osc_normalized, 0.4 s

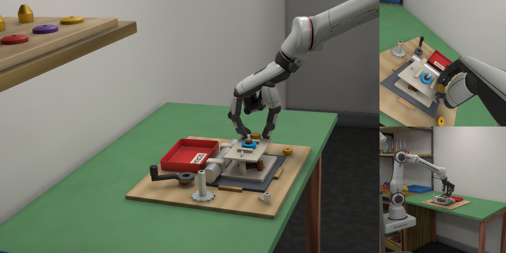R 595 -60 103, -1 1 -100, 97 24 0, 32, tips 21 40 176, 35 93 178, 9 93 178, -14 57 84, -31 58 76. Base. Camera -66 1254 659, 52 -78 -34, -84 -53 -6

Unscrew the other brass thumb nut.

[0.081, -0.015, 0.010, 0.000, 0.001, -0.083, 0.52, 0.000, 0.000, 0.000, 0.000, 0.000, 0.000, 0.000, 0.000, 0.000, 0.002, -0.002, 0.010, 0.009, -0.009, 0.033, 0.000, 0.000, 0.000]
